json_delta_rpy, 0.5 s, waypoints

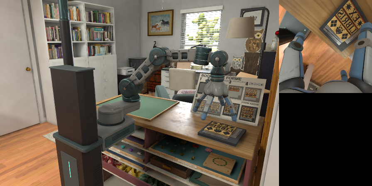R 262 -494 163, 0 0 -100, -8 -100 0, 160, tips 0 -94 158, 124 0 138, 0 93 158, -124 0 138. Base. Camera -655 -725 500, 78 57 -26, 59 -81 -1

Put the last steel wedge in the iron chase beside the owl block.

{"done": true}
